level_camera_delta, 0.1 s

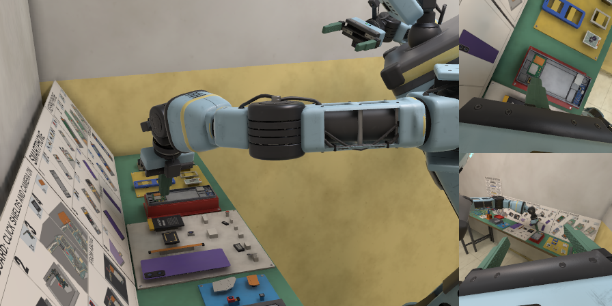R 308 140 1524, -75 7 -65, -63 -37 69, 110. L -171 442 1189, -18 91 38, 89 -1 45, 0. Base. Camera 501, -1 29 96, 100 4 0

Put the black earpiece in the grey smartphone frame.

R500500500 L509497494500482500540 B500500500
